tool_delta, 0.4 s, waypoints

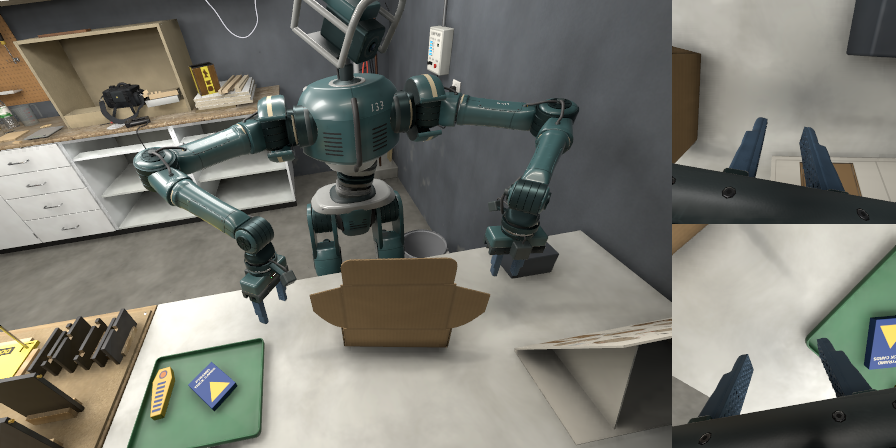R -211 593 466, -2 99 -10, -43 -10 -90, 67. L 348 575 517, 1 100 0, 100 -1 -6, 35. Base. Camera 711, -6 61 79, 100 10 0

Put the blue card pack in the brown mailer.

R471605527506498512510 L500500500500500500500 B500500500
